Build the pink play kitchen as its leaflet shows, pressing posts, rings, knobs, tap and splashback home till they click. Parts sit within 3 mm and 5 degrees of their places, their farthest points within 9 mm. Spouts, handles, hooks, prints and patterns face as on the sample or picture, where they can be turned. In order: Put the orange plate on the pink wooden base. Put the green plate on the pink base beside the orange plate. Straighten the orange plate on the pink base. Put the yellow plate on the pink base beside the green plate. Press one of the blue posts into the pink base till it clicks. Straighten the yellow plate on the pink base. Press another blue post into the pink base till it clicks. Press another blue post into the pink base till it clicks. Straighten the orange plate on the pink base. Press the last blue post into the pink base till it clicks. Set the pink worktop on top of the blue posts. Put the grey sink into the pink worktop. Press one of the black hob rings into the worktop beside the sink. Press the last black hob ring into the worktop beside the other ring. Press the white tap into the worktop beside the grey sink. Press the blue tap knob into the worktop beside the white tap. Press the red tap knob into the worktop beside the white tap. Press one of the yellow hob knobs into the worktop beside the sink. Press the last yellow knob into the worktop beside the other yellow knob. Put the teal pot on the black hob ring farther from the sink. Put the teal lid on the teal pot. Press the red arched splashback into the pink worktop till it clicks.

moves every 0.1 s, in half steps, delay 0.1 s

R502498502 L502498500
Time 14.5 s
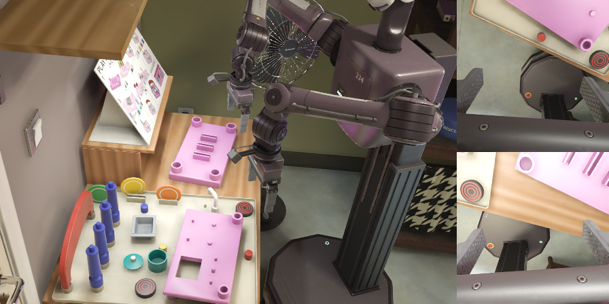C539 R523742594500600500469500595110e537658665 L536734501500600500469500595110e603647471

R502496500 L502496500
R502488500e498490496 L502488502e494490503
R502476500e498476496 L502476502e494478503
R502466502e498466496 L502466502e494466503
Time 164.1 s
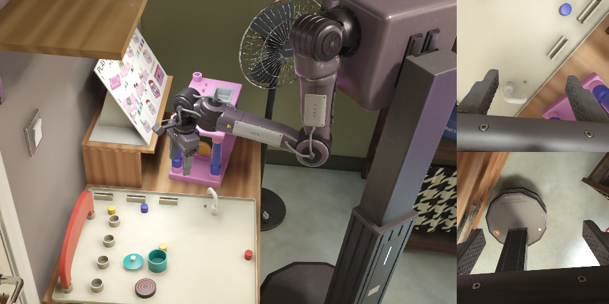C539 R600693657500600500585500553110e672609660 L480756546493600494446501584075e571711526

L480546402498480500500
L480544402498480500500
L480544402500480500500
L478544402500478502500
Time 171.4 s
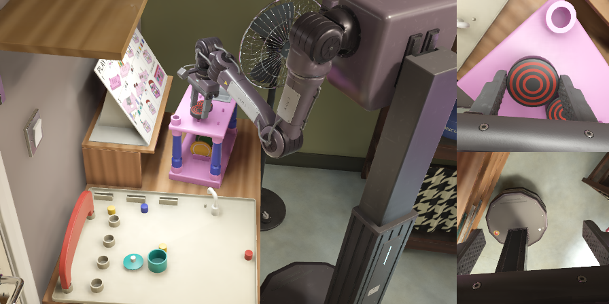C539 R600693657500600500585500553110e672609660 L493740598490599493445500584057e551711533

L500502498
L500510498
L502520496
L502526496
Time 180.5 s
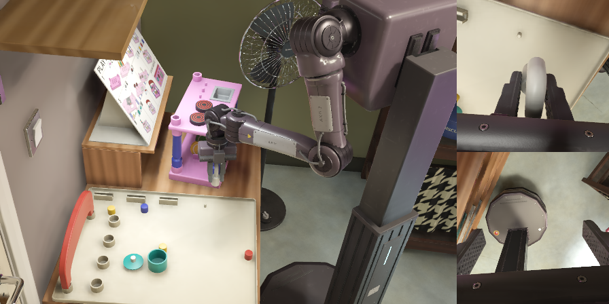C539 R600693657500600500585500553110e672609660 L509774556502599485598500517024e579706511

L494448521500536500500
L494450523502536500500
L496452522502536500500
L496454522500536502500
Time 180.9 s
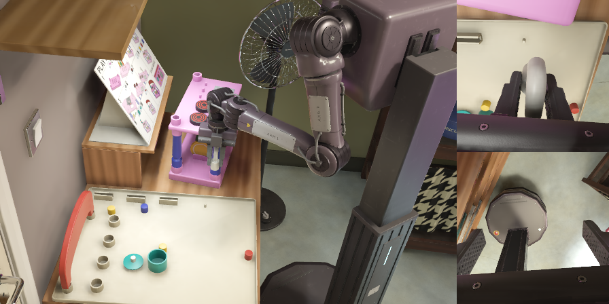C539 R600693657500600500585500553110e672609660 L507762562498599485599501489024e578707512

L496454524500536502500
L494456525500536500500
L494458525500536500500
L495460527500536502500
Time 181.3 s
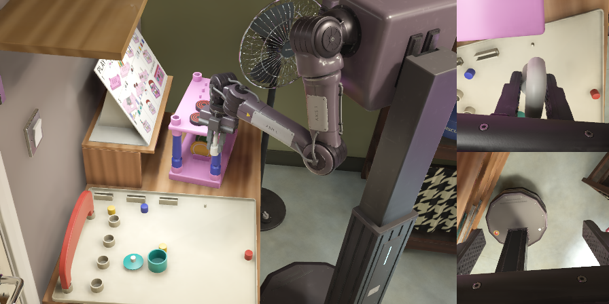C539 R600693657500600500585500553110e672609660 L506752567493599487593501462024e576708514

L495462529500536502500
L495464531500536502500
L495466533502536502500
L493468535502536502500
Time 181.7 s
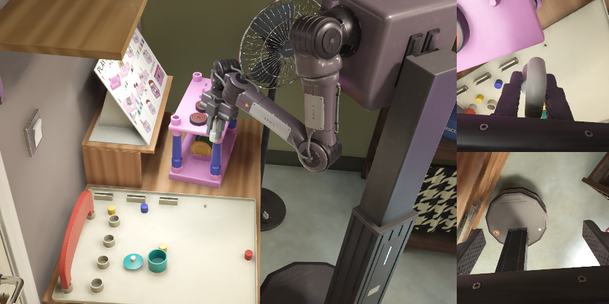C539 R600693657500600500585500553110e672609660 L505743575488599490576503435024e574709519

L494472539500536502500
L494476541500536502500
L494478545500536502500
L493480549502536502500
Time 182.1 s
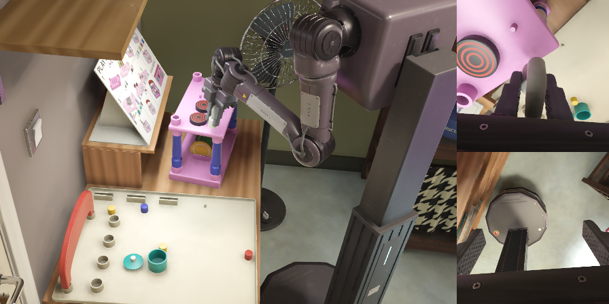C539 R600693657500600500585500553110e672609660 L503737584484599494555504417024e571711526

L491484555502536502500
L492488563500536502500
L489492571500536500500
L488494578500536500500
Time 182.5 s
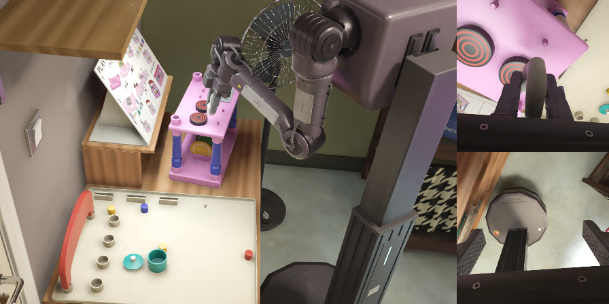C539 R600693657500600500585500553110e672609660 L501734598482598499530504405024e566711534

L487496590498536500500
L484498596498536498500
L484502600498534498500
L486504602498530498500
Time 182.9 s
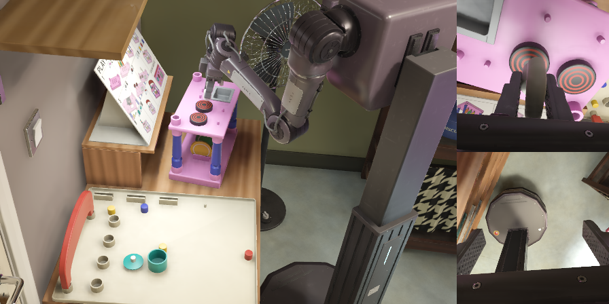C539 R600693657500600500585500553110e672609660 L498734618484599501503502400024e556710548

L486506596498526498500
L486508584500524498500
L490508559500518500500
L496504537502512500500
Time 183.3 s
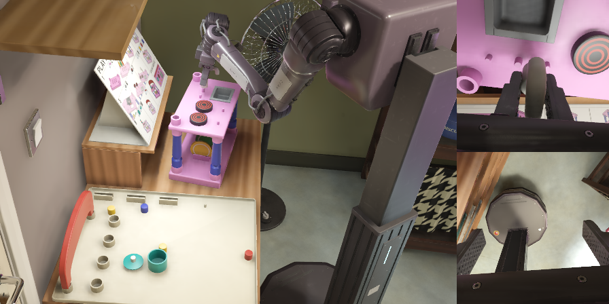C539 R600693658500600500585500553110e672609660 L495736637485599502485500401024e545704562

L500502516
hold
hold
hold
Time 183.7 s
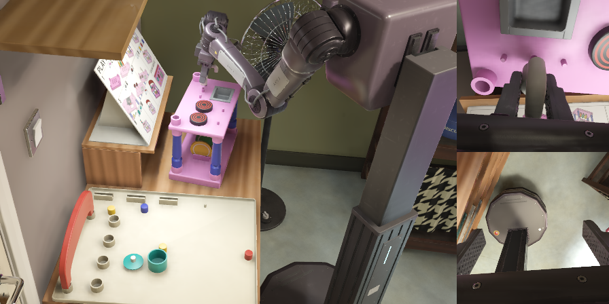C539 R600693657500600500585500553110e673609660 L494737642486599503479500402024e542702565

L500512496
L500524496498500500500
L500528496
L500528498
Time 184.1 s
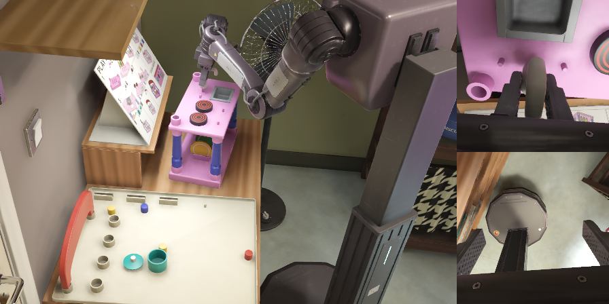C539 R600693657500600500585500553110e672609660 L494740642486599502480499402024e541702564

L502522498
L502516496
L502516496
L502522496
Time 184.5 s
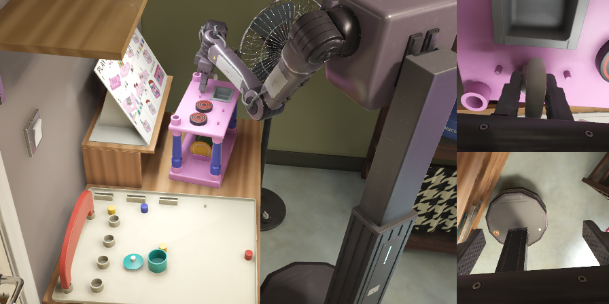C539 R600693657500600500585500553110e672609660 L494744642485599503480500402024e540702562

L502528496
L502534496
L501536494
hold
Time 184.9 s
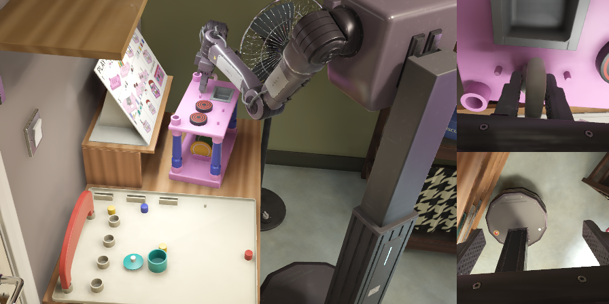C539 R601693657500600500585500553110e672609661 L494744642485599503480500402024e539702562

hold
hold
L500518496
L500504496498500498513
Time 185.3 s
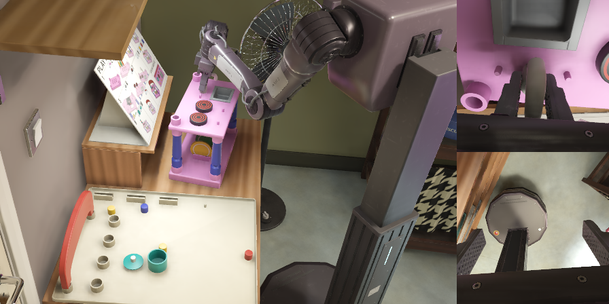C539 R601693657500600500585500553110e672609661 L494744642485599503480500402024e539702562

L500502498
L500500498
hold
L500500496500502500500
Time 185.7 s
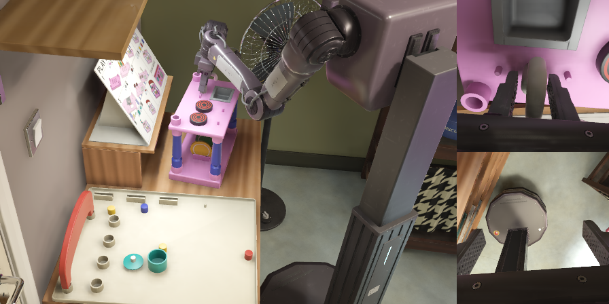C539 R600693657500600500585500553110e672609660 L494745642485599502480499402037e540702562

hold
L502494496
L502478498
L502458498
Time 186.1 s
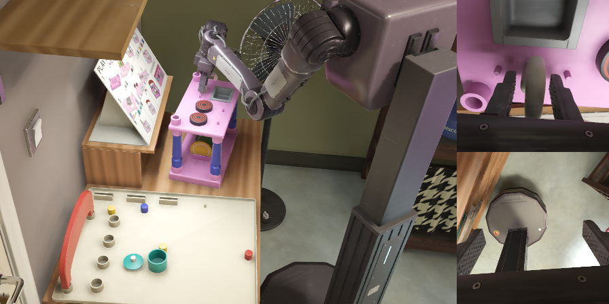C539 R600693657500600500585500553110e673609660 L494744642485599503479499402037e540702562

L502432498
L502416498500498500497
L501420494504494502500
L499438486508490503500
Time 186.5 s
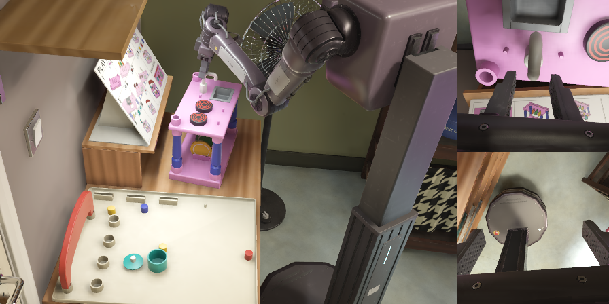C539 R600693657500600500585500553110e672609660 L494729642485599504480500402037e543701567

L497462466513484505500
L494484444515480505500
L492502418510480501500
L490514401506482497500
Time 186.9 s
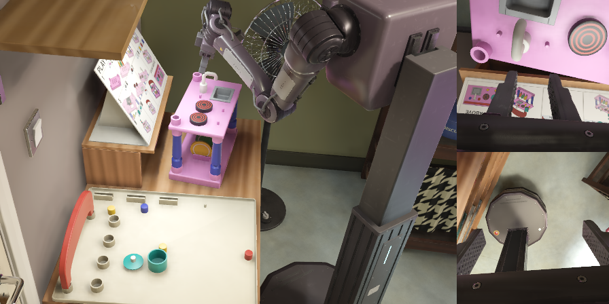C539 R600693658500600500585500553110e673609660 L493722636481598510490508401034e548704563

L489524393502484496500
L487528393497486494500
L483530393493486493500
L481534395493486493500
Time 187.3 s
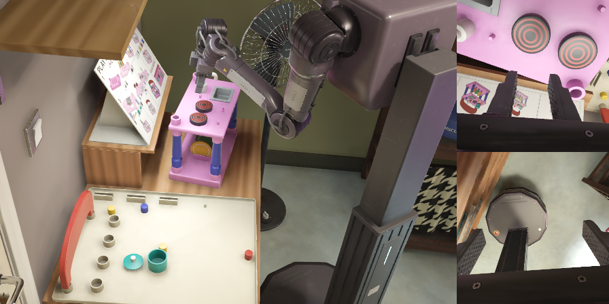C539 R600693657500600500585500553110e672609660 L490727610484598509505510401034e558709553

L478540398493484493500
L474544402495482490500
L469552407495480490500
L463560415495478490500
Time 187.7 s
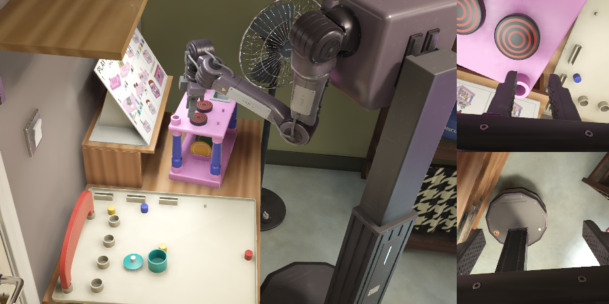C539 R600693657500600500585500553110e672609660 L485737588490599503518505402034e564710548

L458566424497474492500
L455572432499472494500
L453576436500472496500
L454578442500472496500
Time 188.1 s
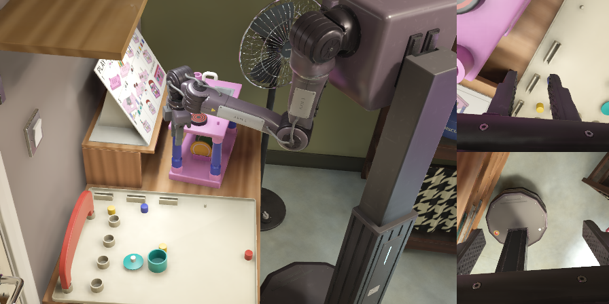C539 R600693657500600500585500553110e672609660 L475752572496600500537502407034e560711542

L454580446500472496500
L453582448500472498500
L453582448500470500500
L453582450502470500500
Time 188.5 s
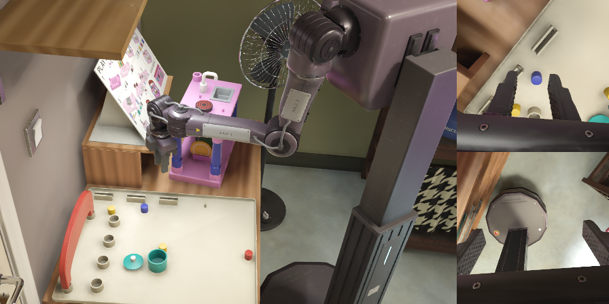C539 R600693657500600500585500553110e672609660 L465771561499600499557500418034e551711535

L457576456502472500500
L462568462500476500500
L471550471500482500500
L482532480500488500500e474492503
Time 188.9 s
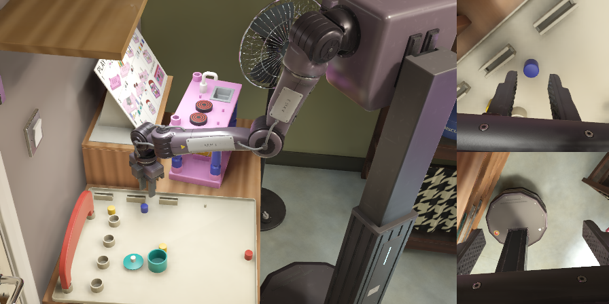C539 R600693657500600500585500553110e672609660 L455787551500600500572500431034e540709531

L493514491
L502502498500498502500
hold
hold
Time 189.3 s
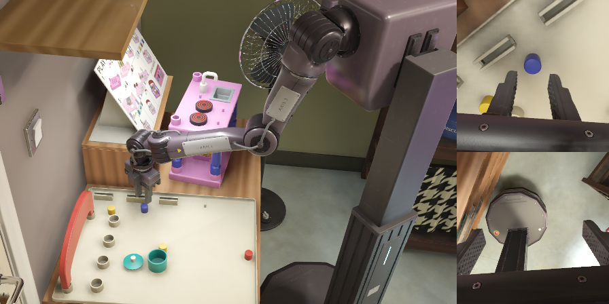C539 R600693657500600500585500553110e672609660 L454791549500600500575500434034e537708531

hold
hold
L502496500
L502496502
hold
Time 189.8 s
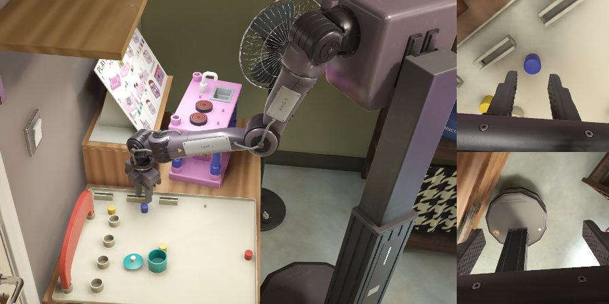C539 R600693657500600500585500553110e672609660 L454790549500600500575500434034e538708531

hold
hold
L502512500
L502528500
L502542500
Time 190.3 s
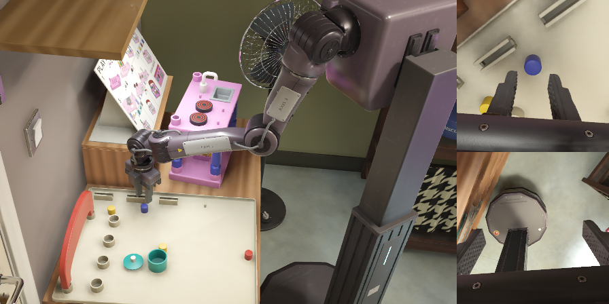C539 R600693657500600500585500553110e672609660 L454791550500600500575500434034e537708531

L502548500
L502538498
L502524500
L504510500
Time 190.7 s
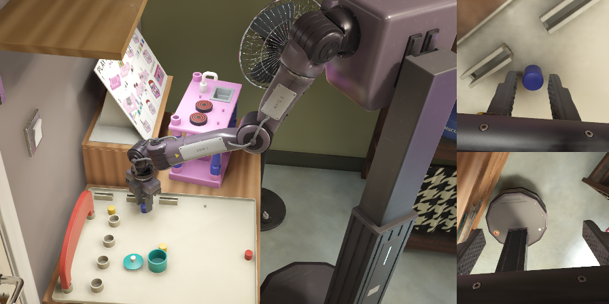C539 R600693657500600500585500553110e672609660 L454801550500600500575500434034e532706531

hold
hold
L502498500500500500478
hold
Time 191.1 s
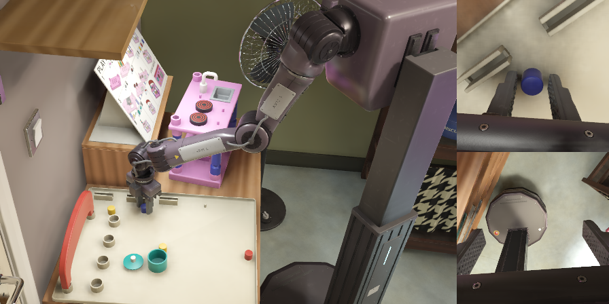C539 R600693657500600500585500553110e672609660 L454803550500600500575500434034e532706531

hold
hold
hold
hold
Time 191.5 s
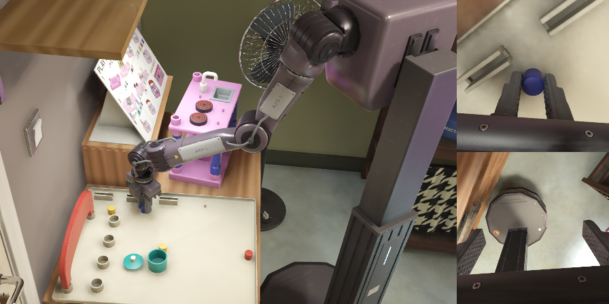C539 R600693657500600500585500553110e672609660 L454803550500600500575500434024e532706531

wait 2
L502480500
L502458500
L506432501
L509412507500500500500
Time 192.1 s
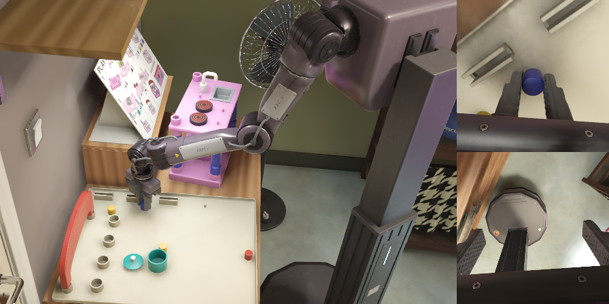C539 R600693657500600500585500553110e672609660 L453798550500600500575500434023e534707531

L510400515500500502500
L510398523500500502500
L513398533500500502500
L516400541502500504500
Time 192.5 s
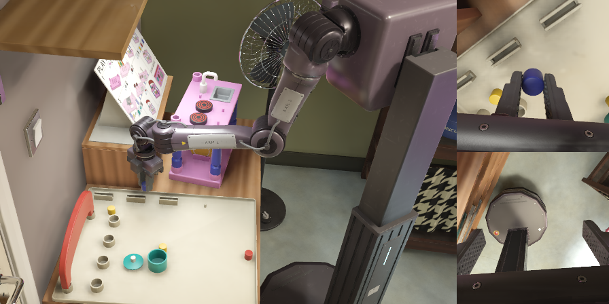C539 R600693657500600500585500553110e672609660 L455778553498600500575501434023e542709532

L519404548503500506500
L522408554503498506500
L522414562502498504500
L523420568504500504500
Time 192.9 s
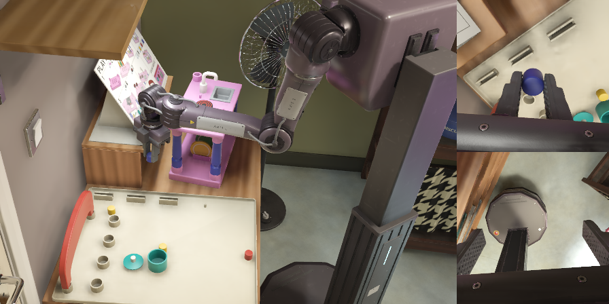C539 R600693657500600500585500553110e672609660 L459757563494600501575506434023e548710539

L526426574505500506500e504498520
L526430578505500506500
L524434580507500505500
L525438584507500505500
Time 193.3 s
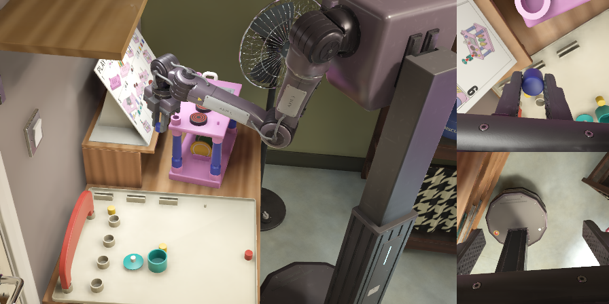C539 R600693657500600500585500553110e672609660 L463742578490599504575510435023e549710544

L523446588506502503500
L521452592
L520464597504502498500
L520472598
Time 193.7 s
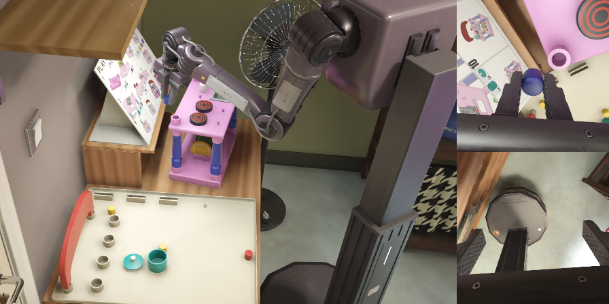C539 R600693657500600500585500553110e672609660 L469728600487599508574515435023e546708550

L522478600502500496500
L526482600501500494500
L530484599499500494500
L534488599497498494500
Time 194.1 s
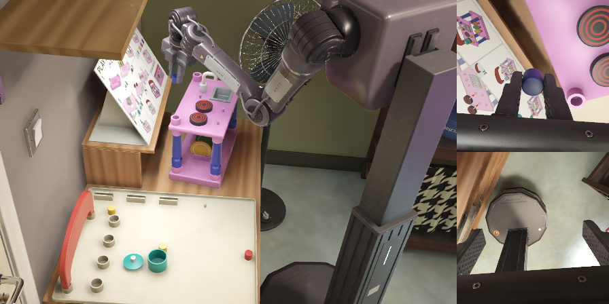C539 R600693657500600500585500553110e672609660 L473723622491599509575513435023e540703560

L540494595497498492500
L545502590495500492500
L554520579495500494500
L561540562495500494500
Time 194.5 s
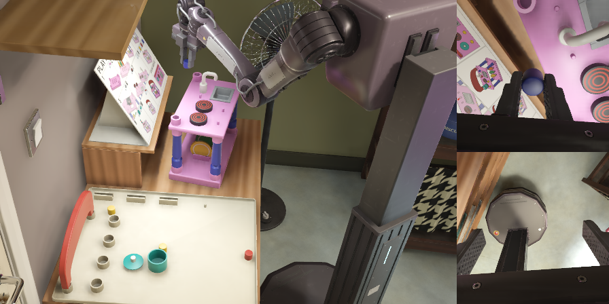C539 R600693657500600500585500553110e672609660 L482723644496600505576506435023e535695572

L560556534495502494500
L553562509496502496500
L538552494
L521532490498502500500
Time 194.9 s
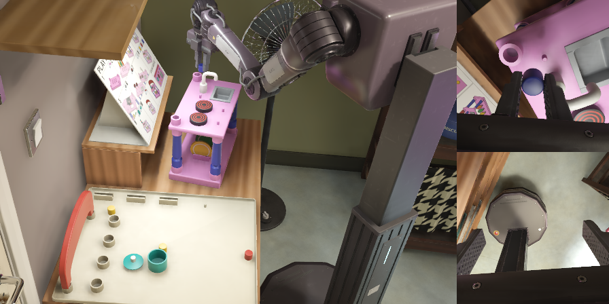C539 R600693658500600500585500553110e673609660 L493732653499600501575501434023e539695575

L509516491
hold
hold
hold
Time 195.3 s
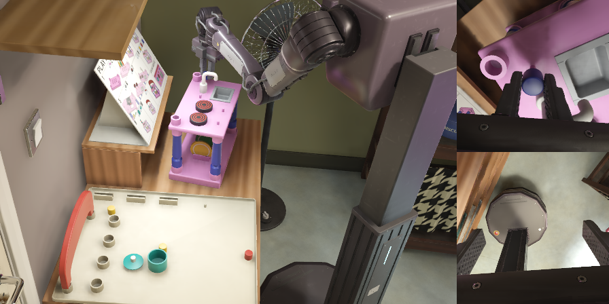C539 R600693657500600500585500553110e673609660 L497739652499600500575500434023e540696573

hold
hold
L500498496
L499498494
hold
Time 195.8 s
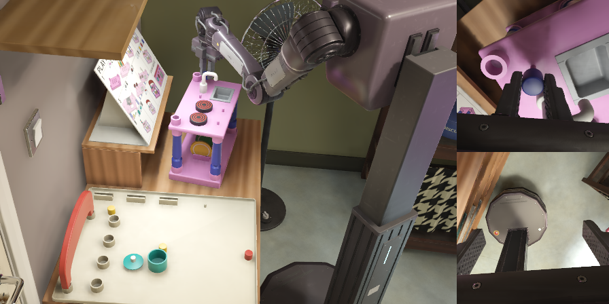C539 R600693657500600500585500553110e673609660 L497739652499600500575500434023e540696573

L500498496
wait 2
L500510498
L500522498
L502526498
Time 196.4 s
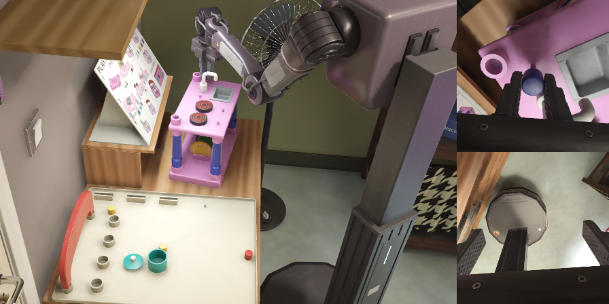C539 R600693657500600500585500553110e673609660 L497740652499600500575500434023e540697573

L502526496
L500522496
L500516498
L502516496
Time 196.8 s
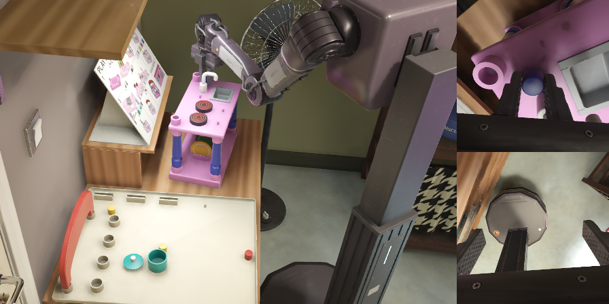C539 R600693657500600500585500553110e673609660 L497746652500600500575500433023e540697572

L502520496
L501528494
L501534494500500498500
L499534494
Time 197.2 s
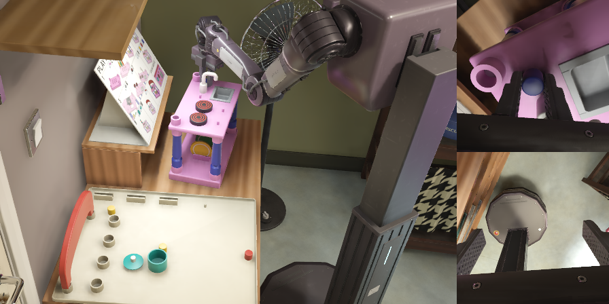C539 R601693657500600500585500553110e672609660 L497747652499600501575501433023e539697572

hold
hold
hold
L499516494
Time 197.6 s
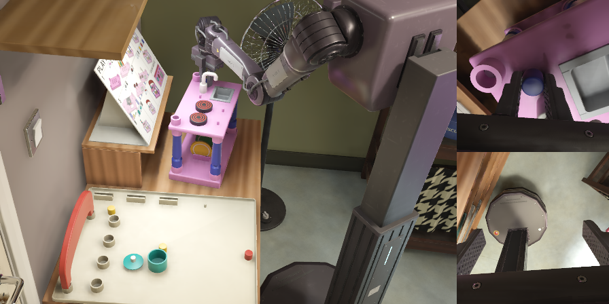C539 R601693657500600500585500553110e672609661 L497747652499600501574501433023e539697572

L500500496498498498511
L500498496
hold
L500496496
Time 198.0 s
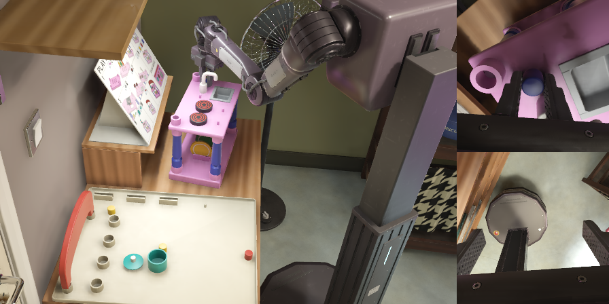C539 R600694658500600500585500553110e672609660 L497747652500600500575500433023e540697572

hold
hold
L502496496
L502482498
